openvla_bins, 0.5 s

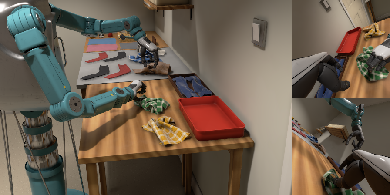R -19 -12 1568, 41 42 81, 35 -89 29, 17, tips 15 24 124, 15 69 125, 6 44 74. L 19 -158 1600, 3 93 36, -88 -15 46, 21, tips 15 -22 124, 15 -72 125, 6 -44 74. Base. Camera 603, -3 -93 -37

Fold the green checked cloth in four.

127 130 129 127 116 124 45 128 128 128 128 128 128 128 128 128 128 128 128 128 128 128 55 128 128 128 128 128 128 128 128 128 128 128 128
